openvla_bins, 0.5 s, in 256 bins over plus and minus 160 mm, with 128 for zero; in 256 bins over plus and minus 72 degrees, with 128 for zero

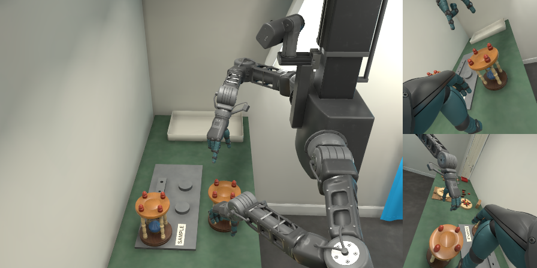R 78 73 1450, 12 86 49, -55 47 -69, 71, tips 15 -12 123, 15 104 124, 6 44 74, -10 40 66. L 87 326 1321, 1 82 57, 53 48 -70, 66, tips 15 -7 124, 21 -87 126, 4 -88 125, -12 -88 122. Base. Camera 1184, -1 -83 -56

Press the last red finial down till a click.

127 126 127 128 128 128 189 128 128 128 128 128 128 128 128 128 128 128 128 128 128 128 128 128 128 176 128 128 128 128 128 128 128 128 128 128 128 128 128 128 128
